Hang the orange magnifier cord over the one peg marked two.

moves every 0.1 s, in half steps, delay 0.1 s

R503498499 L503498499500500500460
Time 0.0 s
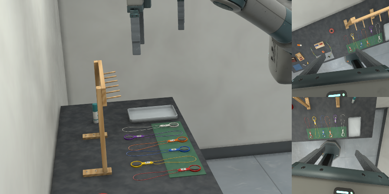C520 R531606758500600500508500600128e570554832 L487596629500600500508500600128e552543576

L504502505500502500460
L505508511500504500460
L508528527500512500469
L513552548500522500500
L517574570500532500500
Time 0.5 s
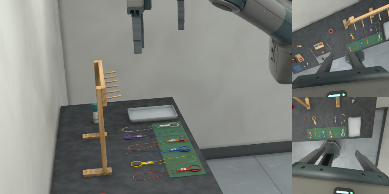C520 R531606758500600500508500600128e570554832 L488601634500600500516500599058e551544577

L521590582500538500500e460528526
L522600591500540500500e456530533
L524604595500542500500e454530539
L527606594502542501500
L526606593502542501500
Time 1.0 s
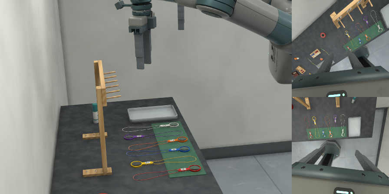C520 R531606758500600500508500600128e570554832 L492620651500600499541501591058e543550583

L524606592502540501500
L524608592503540499500e445544559
L522608591501540498500
L521610590500540500500
L519612589502538501500
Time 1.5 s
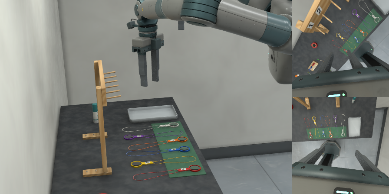C520 R531606758500600500508500600128e570554832 L496642669500600499565500576058e532559594

L516612586502538501500
L512612584502536501500e451564578
L510614584502536501500e454568580
L505616581502534501500e457572587
L500618580502534501500e462578583
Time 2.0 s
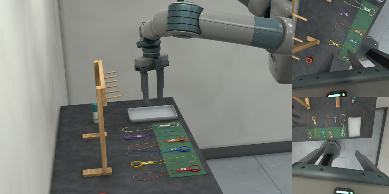C520 R531606758500600500508500600128e570554832 L498666687500600499582500557058e522572610

L495618577502532501500e466584588
L489620575502532501500e471588587
L481622570502528501500e477594586
L472622566502526501500e484594583
L462622559502524501500
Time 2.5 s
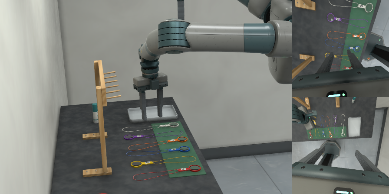C520 R531606758500600500508500600128e570554832 L495691702501600499592500538058e516589628

L454620553502522501500
L442616545501516503500
L435610538501512503500
L436594526501508503500e513588570
L441576515e514572561
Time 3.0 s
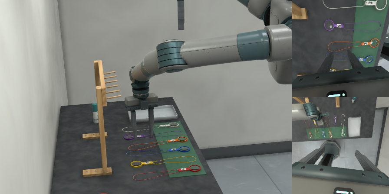C520 R531606758500600500508500600128e570554832 L483715712501600499596499527058e517609643

L454552507
L469530503
L483512500
hold
L499500497502500501500
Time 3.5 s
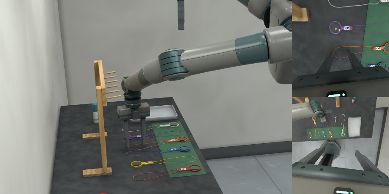C520 R531606758500600500508500600128e570554832 L477722713500600499597500526058e518616649

hold
hold
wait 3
L502496497
L503494495
hold
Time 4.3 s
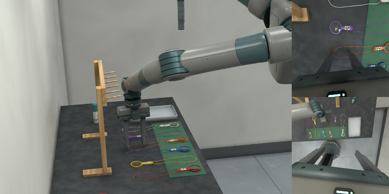C520 R531606758500600500508500600128e570554832 L477722713500600500597500526058e518616649

hold
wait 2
L499500497
L497504498
L493506495
L492508494
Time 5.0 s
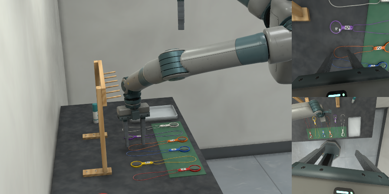C520 R531606758500600500508500600128e570554832 L477722713500600500597500526058e518616649

L491508496
L492508497
L497508498
L501510498
L501510498
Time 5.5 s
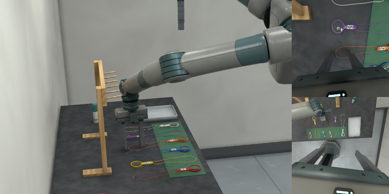C520 R531606758500600500508500600128e570554832 L475724712500600500597500526058e519618650

L501510498
L502498497
hold
hold
hold
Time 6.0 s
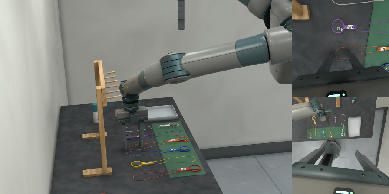C520 R531606758500600500508500600128e570554832 L475725713500600500597500526058e519619650

hold
hold
L501498498500500500460
L501498498500500500460
L503498499500500500460
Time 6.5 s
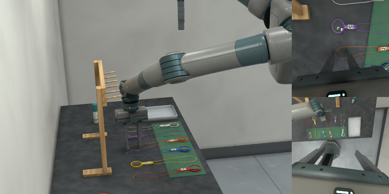C520 R531606758500600500508500600128e570554832 L475725712500600500597500526018e519619650

L503498499500500500482
hold
hold
L504496498
L516482501
L531466504
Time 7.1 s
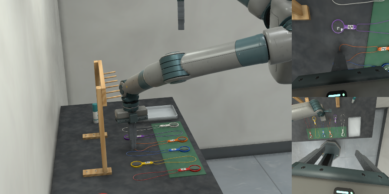C520 R531606758500600500508500600128e570554832 L475724713500600500597500526000e519618650

L551442511
L565422516500502500500
L580406519e488426475
L588396520500504500500e490414479
L591390519
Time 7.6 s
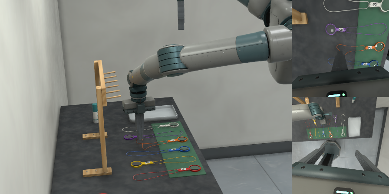C520 R531606758500600500508500600128e570554832 L486711716500600500597500525000e516605644

L594386519501504498500
L592384518499504497500
L591382517499504497500e502418497
L589380513499504497500e506414499
L587378511499504497500
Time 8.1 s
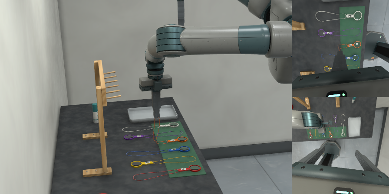C520 R531606758500600500508500600128e570554832 L506686720499600500598501522000e516587642

L583374506
L579372501498504499500
L567372495500504500500e516416487
L556374490500504500500e519420484
L535384481499504497500e518430474
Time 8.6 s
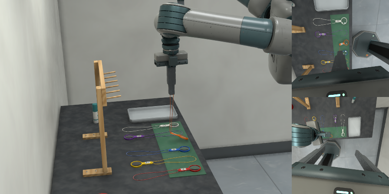C520 R531606758500600500508500600128e570554832 L519664721499600500598501520000e519569639

L512396472499504497500e517444465
L478412458499504497500
L450430446
L422448434500504500500
L403464423500504500500
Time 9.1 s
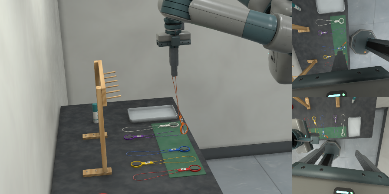C520 R531606758500600500508500600128e570554832 L515644713500600500599500517000e522561629

L390476417500504500500e503514436
L387486414500504500500e503518443
L393494416e502518451
L402500420499504502500
L414502428499504502500
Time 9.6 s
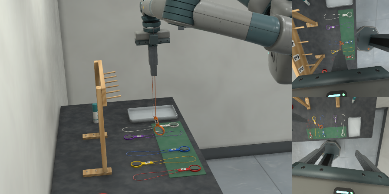C520 R531606758500600500508500600128e570554832 L495641698501600500599499514000e522564617

L425504436499504502500
L433506446
L438506452499502502500
L444504461
L451502469501502503500
